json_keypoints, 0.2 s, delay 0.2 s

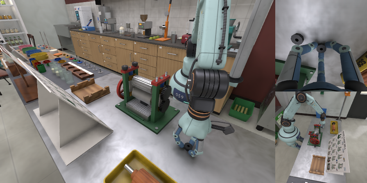R 420 204 16, 0 0 -100, 99 -13 0, 25, tips 0 -20 147, 18 11 147, -18 11 147. Base. Camera 751 278 424, -61 -59 -52, -69 72 -1
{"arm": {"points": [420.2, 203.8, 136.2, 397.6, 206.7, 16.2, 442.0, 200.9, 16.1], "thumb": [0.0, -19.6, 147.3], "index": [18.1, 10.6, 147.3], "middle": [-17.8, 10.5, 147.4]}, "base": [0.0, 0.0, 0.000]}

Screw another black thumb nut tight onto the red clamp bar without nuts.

{"arm": {"points": [420.4, 203.8, 153.4, 406.2, 205.6, 33.5, 433.7, 202.1, 33.4], "thumb": [0.0, -7.7, 141.3], "index": [3.8, 2.4, 138.9], "middle": [-3.5, 1.3, 139.0]}, "base": [0.0, -0.1, 0.000]}
